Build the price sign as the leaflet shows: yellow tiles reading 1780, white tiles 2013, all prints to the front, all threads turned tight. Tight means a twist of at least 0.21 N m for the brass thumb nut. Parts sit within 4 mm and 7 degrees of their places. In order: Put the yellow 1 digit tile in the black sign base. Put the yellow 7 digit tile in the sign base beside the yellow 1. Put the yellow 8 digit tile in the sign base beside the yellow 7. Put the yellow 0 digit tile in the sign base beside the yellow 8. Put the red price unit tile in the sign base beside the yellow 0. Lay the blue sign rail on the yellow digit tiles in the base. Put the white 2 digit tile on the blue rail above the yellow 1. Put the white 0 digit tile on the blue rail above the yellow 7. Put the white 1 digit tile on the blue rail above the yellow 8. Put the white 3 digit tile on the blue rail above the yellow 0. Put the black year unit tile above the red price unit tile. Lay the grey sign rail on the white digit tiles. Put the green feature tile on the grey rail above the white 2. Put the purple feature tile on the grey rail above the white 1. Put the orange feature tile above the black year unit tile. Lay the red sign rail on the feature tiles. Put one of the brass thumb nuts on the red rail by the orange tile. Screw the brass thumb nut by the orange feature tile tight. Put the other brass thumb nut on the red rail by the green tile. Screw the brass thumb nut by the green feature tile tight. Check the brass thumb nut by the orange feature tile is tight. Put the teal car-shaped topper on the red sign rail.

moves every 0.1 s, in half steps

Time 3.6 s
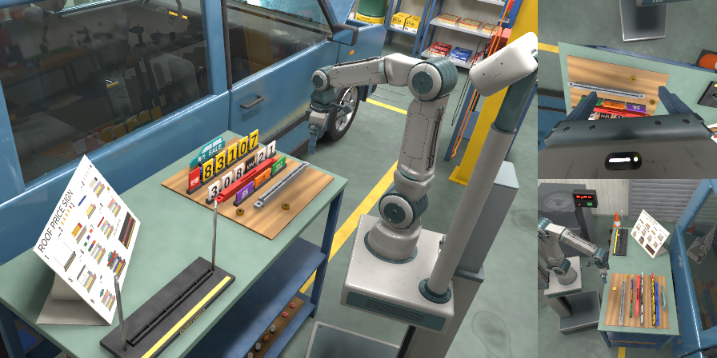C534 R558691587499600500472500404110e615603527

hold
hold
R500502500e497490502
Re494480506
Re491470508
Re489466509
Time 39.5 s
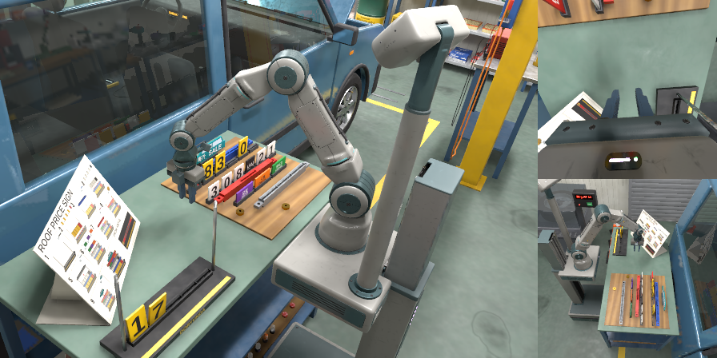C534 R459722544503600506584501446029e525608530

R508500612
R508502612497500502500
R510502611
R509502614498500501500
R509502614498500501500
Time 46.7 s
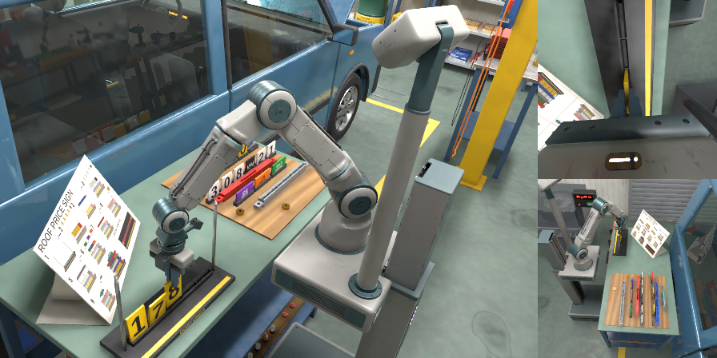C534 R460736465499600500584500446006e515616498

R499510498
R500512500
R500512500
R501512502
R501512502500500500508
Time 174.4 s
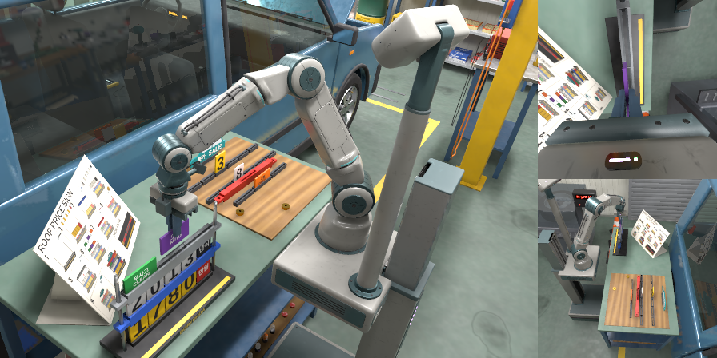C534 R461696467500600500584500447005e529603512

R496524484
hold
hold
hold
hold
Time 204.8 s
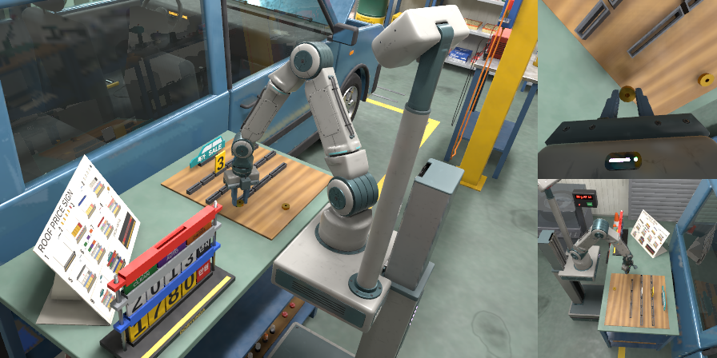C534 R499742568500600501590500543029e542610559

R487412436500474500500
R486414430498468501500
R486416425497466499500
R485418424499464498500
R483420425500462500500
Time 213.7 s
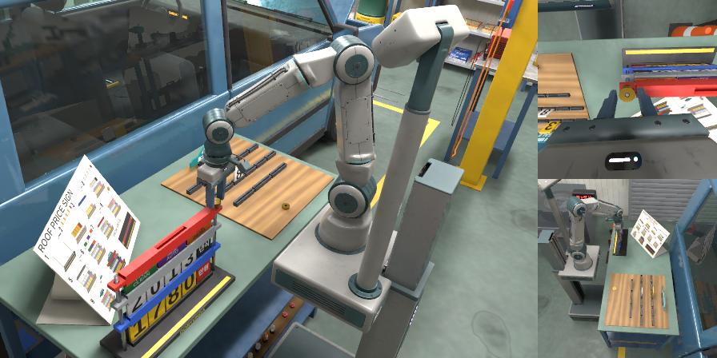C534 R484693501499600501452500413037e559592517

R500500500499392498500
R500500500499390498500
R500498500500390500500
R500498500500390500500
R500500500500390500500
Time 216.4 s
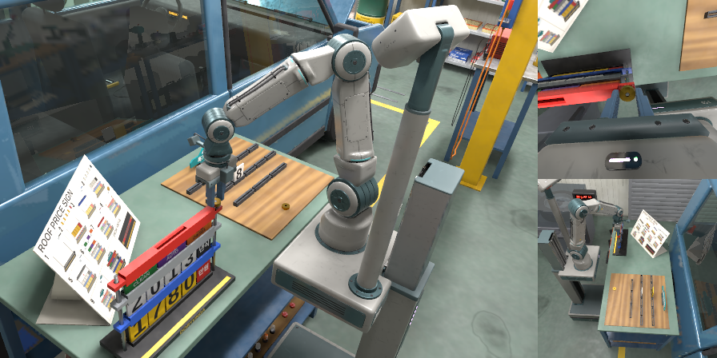C534 R484693501500600501565500576029e558593522

R500500500500608500500
R500500500500610500500
R500500500500610500500
R500500500500610500500
R500500500500610500500
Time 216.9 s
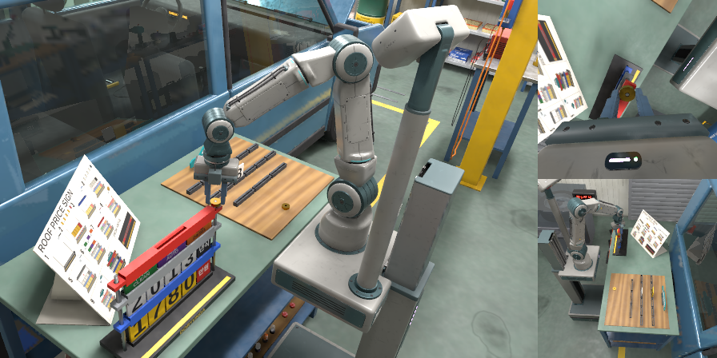C534 R484693501500600500599500489029e559592520

R500500500500610500500
R500500500500610500500
R500500500501610502500
R500500500501610502500
R500500500500610500500
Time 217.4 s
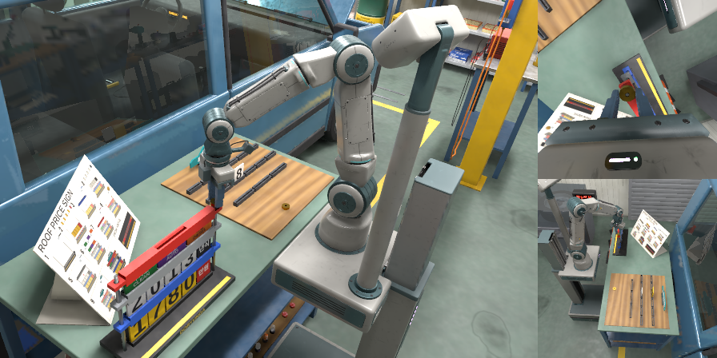C534 R484693501499600500545500411029e559592518

R500500500500610500500
R500500500500608500500
R500500500500608500500
R500500500500610500500
R500500500500610500500
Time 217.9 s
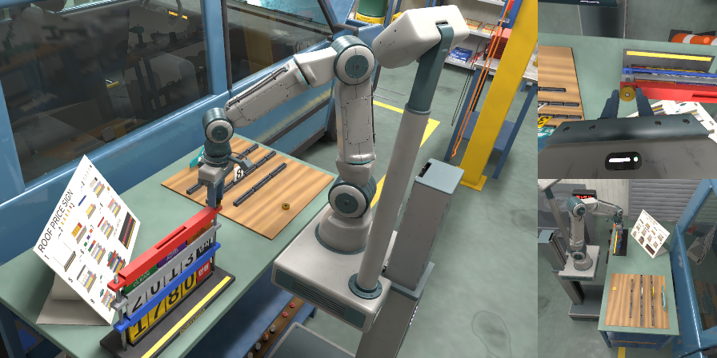C534 R484693501500600500451500413029e559592517

R500500500500610500500
R500500500500610500500
R500500500500610500500
R500500500500610500500
R500500500500610500500
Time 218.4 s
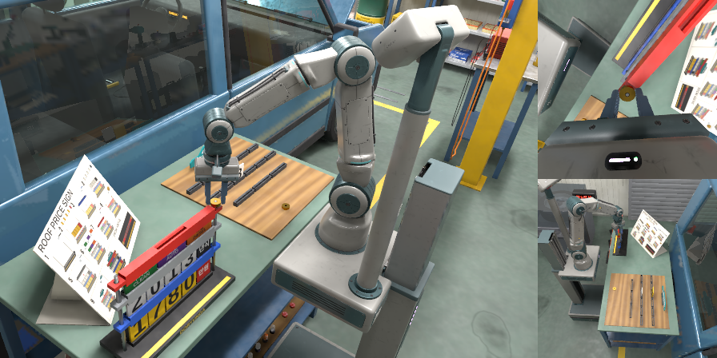C534 R484693501499600500400499492029e559592516

R500500500502610499500
R500500500502610499500
R500500500500610500500
R500500500500610500500
R500500500500602500500
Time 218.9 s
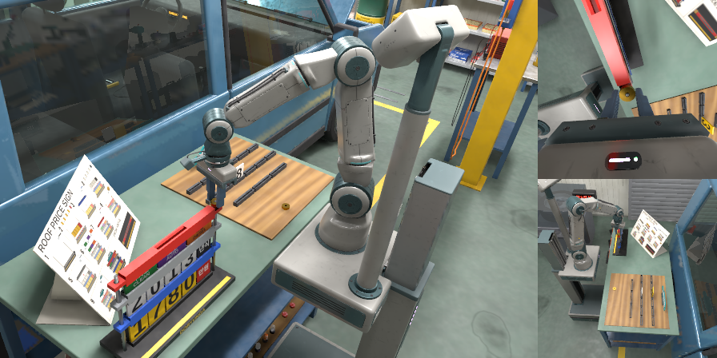C534 R484693501500600500438500578029e559592515

R500500500500566500500
hold
hold
hold
R500500500500500500510
R500500500500500500508
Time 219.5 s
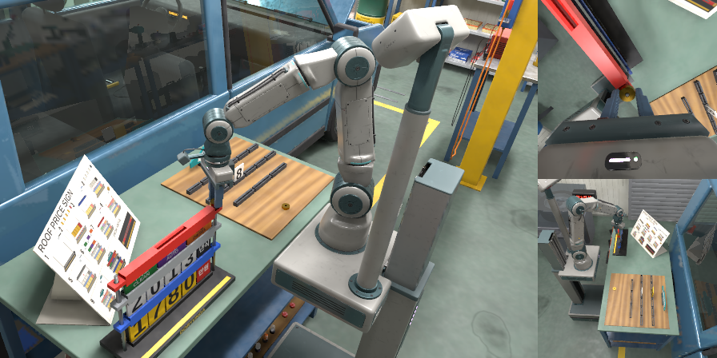C534 R484693501500600500454500589039e559592515

hold
hold
R500500500500476500500
R500500500500436500500
R501500502500404500500
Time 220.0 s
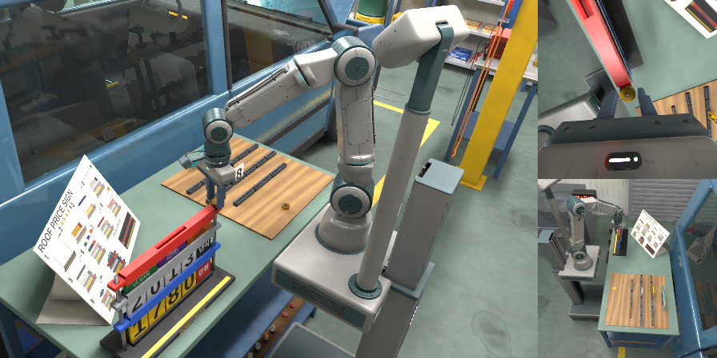C534 R484693501500600500431499572037e559592515

R501500502500392500500
R500500500500390500500
R500500500500390500500
R500500500500390500500
R500500500500390500500e497500511
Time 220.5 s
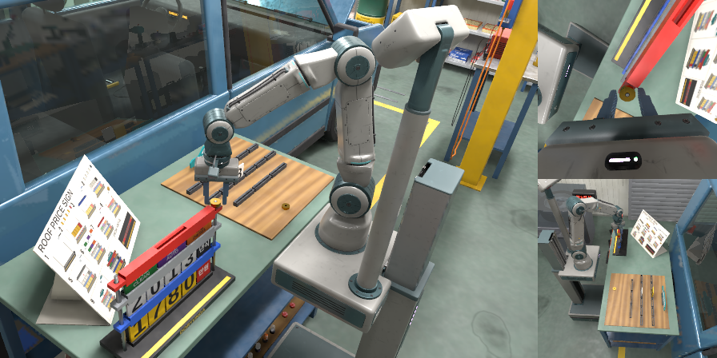C534 R484693501499600501400499492037e560592515

R500500500499390498500
R501500502499392498500
R500500500500390500500
R502498499500390500500
R500500500500390500500
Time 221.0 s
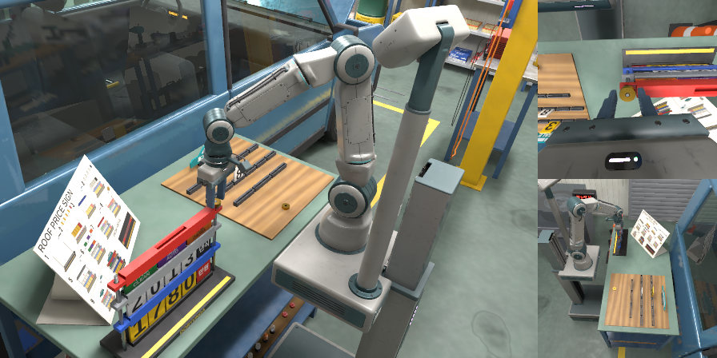C534 R484693501499600500460500408037e559592517

R500500500500392500500
R500500500500392500500
R500500500500390500500
R500500500500390500500
R500500500500390500500
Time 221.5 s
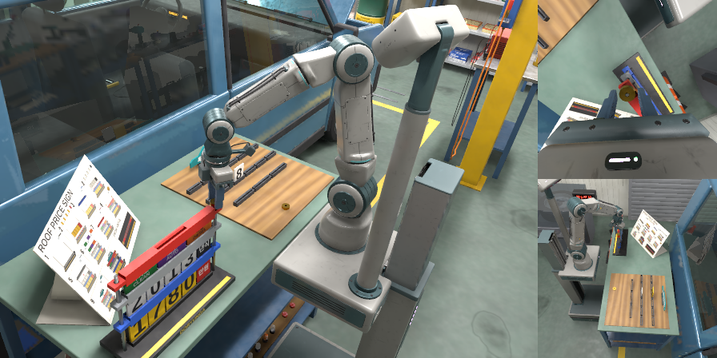C534 R484693501499600500546501411037e559592518

R500500500500390500500
R500500500500390500500
R500498500500390500500
R501498502500390500500
R501500502500390500500
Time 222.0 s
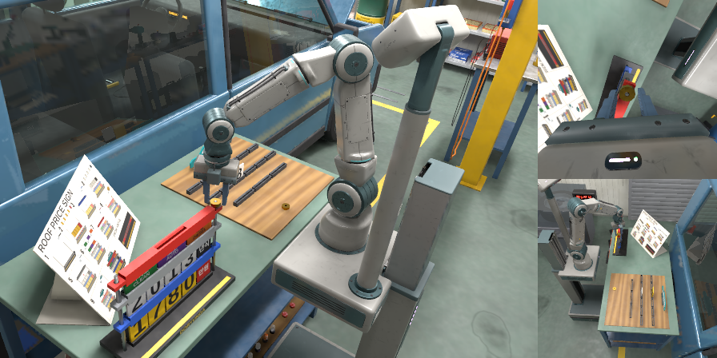C534 R484693501499600500600501499037e559592519

R500500500500392500500
R500500500500392500500
R500500500500390500500
R501500502500390500500
R500500500500390500500e498502517
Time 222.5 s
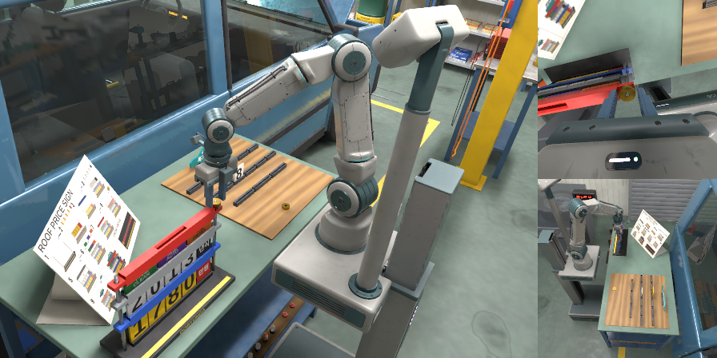C534 R484693501500600500557500582037e558592522

R500500500500414500500
R500500500500456500500
hold
hold
R500500500500500500463
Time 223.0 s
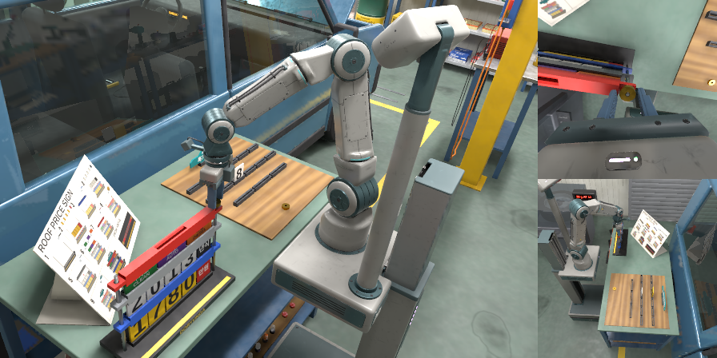C534 R484693501500600500530500595037e558593524

hold
hold
hold
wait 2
R500500500500544500500
R500500500500588500500
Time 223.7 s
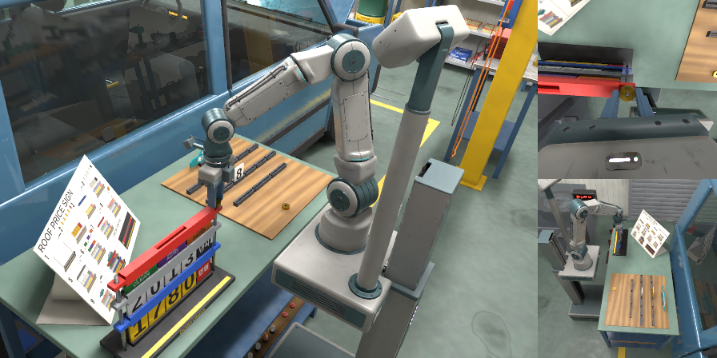C534 R484693501500600500549500587029e558593523

R500500500500608500500
R500500500501610502500
R500500500501610502500
R500500500500610500500
R500500500498610501500
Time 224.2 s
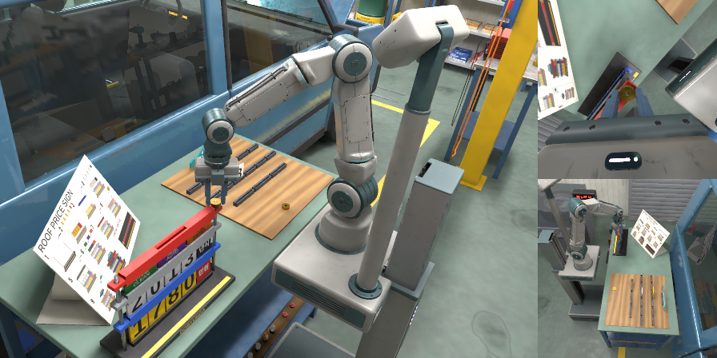C534 R484693501500600500600500508029e558592520

R500500500500610500500
R500500500500610500500
R500500500500610500500
R500500500500610500500
R500500500500608500500
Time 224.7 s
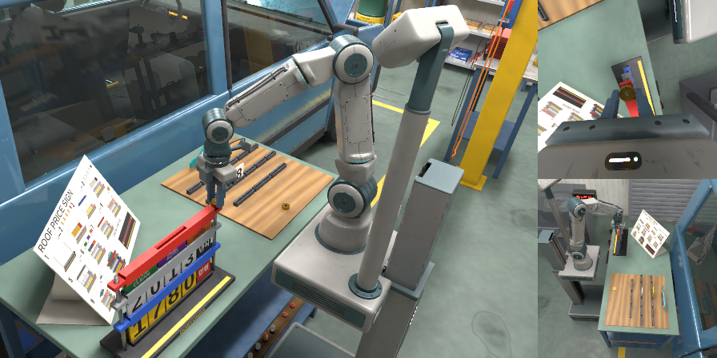C534 R484693501500600500562500421029e559592518

R500500500500608500500
R500500500500610500500
R500500500500610500500
R500500500500610500500
R500500500500610500500
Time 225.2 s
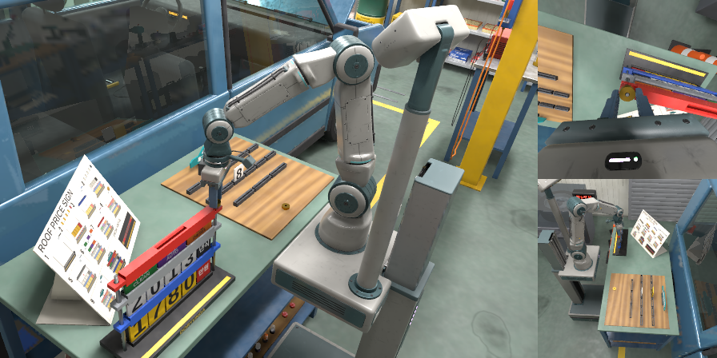C534 R484693501500600500479500402029e559592517

R500500500500610500500
R500500500500610500500
R500500500500610500500
R500500500502610499500
R500500500502610499500
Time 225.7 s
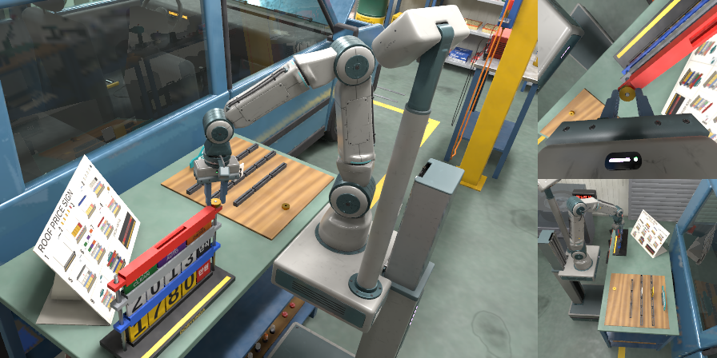C534 R484693501499600500404499473029e559592516

R500500500500610500500
R500500500500610500500
R500500500500608500500
R500500500500610500500
R500500500500610500500
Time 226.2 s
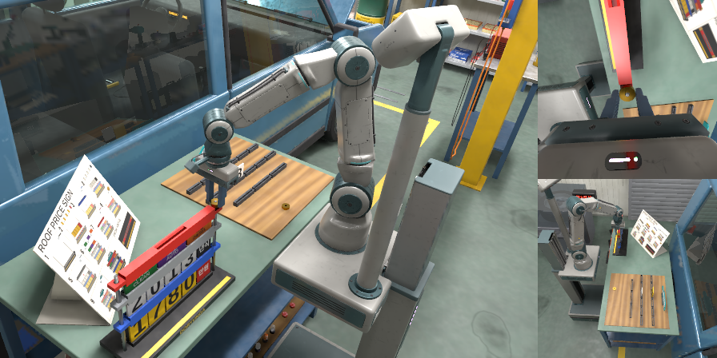C534 R484693501500600500424500565029e559592515

R500500500500602500500
R500500500500566500500
hold
hold
R500500500500500500500
hold
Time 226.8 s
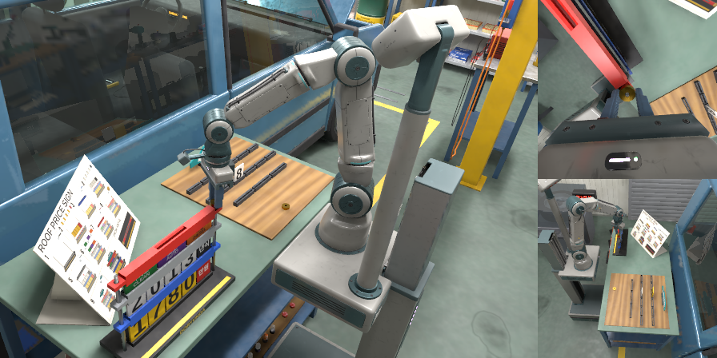C534 R484693501500600500454500589029e559592515

R500500500500500500510
R500500500500500500508
hold
hold
R500500500500492500500
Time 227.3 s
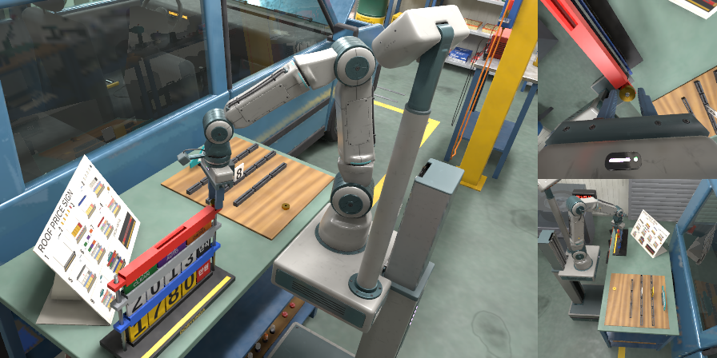C534 R484694501500600500454500589037e559592515

R500500500500456500500
R500500500500418500500
R500500500500396500500
R501500502500390500500
R500500500500390500500
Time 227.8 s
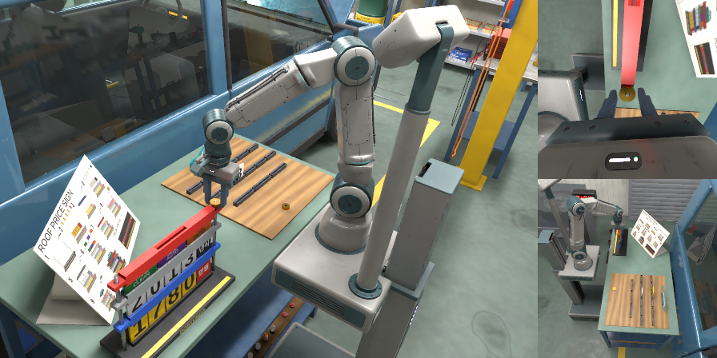C534 R484694501499600500405499530037e559592515

R500498500500390500500
R500498500500390500500e499500510
R500500500500390500500
R501500502500392500500
R500500500500390500500
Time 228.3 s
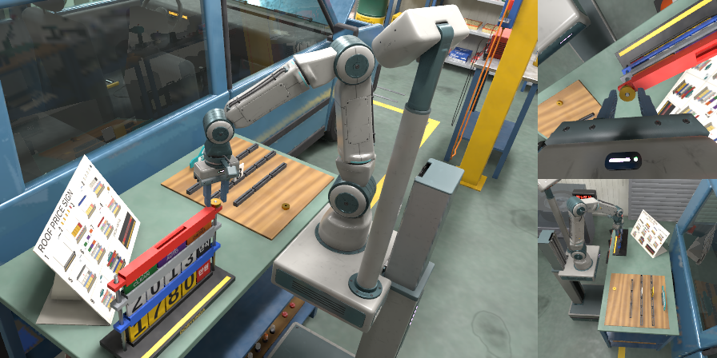C534 R484693501499600500422499438037e559592517

R500500500500390500500
R500500500499390498500
R500500500502392499500
R500500500500392500500
R502500499500390500500
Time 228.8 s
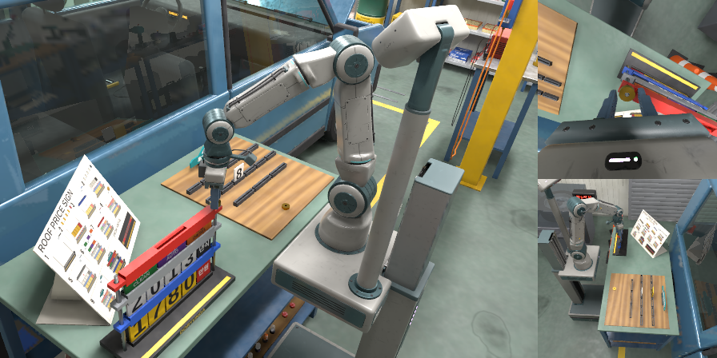C534 R484694501499600500508500400037e559592518

R501500502500390500500
R500500500500390500500
R500500500500390500500
R500498500500390500500
R501498502500392500500
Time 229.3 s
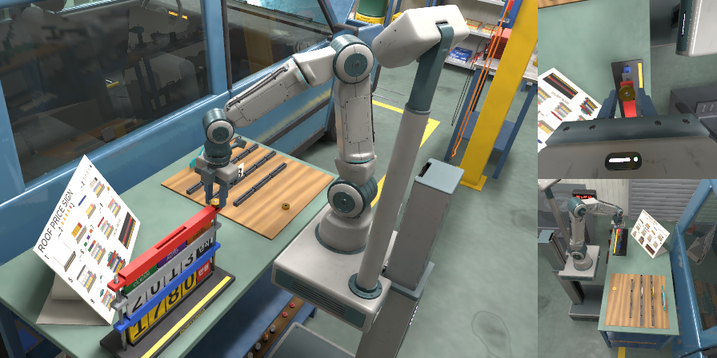C534 R484693501499600500587501451037e559592519

R500500500500392500500
R500500500500390500500
R500500500500390500500
R500500500500390500500
R500500500500390500500e497502515
